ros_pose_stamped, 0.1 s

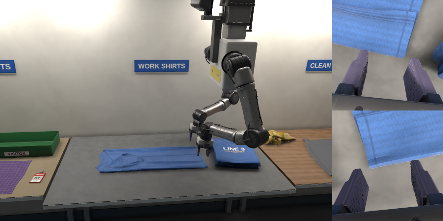R 164 -99 94, 13 0 -99, 99 2 13, 61. L 161 108 93, 12 0 -99, -99 0 -12, 52. Base. Camera 585 1593 944, -12 -93 -35, -99 12 2
right_pose: {position: {x: 0.1641, y: -0.0993, z: 0.0940}, orientation: {x: 0.700, y: 0.712, z: 0.046, w: 0.045}}
right_gripper: {position: 0.0611}
left_pose: {position: {x: 0.1611, y: 0.1083, z: 0.0935}, orientation: {x: -0.707, y: 0.705, z: -0.041, w: 0.044}}
left_gripper: {position: 0.0521}
base: {forward: 0.0000, left: 0.0000, turn_left: 0.000}

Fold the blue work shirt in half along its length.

right_pose: {position: {x: 0.1527, y: -0.0998, z: 0.0667}, orientation: {x: 0.701, y: 0.710, z: 0.046, w: 0.045}}
right_gripper: {position: 0.0482}
left_pose: {position: {x: 0.1498, y: 0.1091, z: 0.0660}, orientation: {x: -0.709, y: 0.702, z: -0.042, w: 0.044}}
left_gripper: {position: 0.0461}
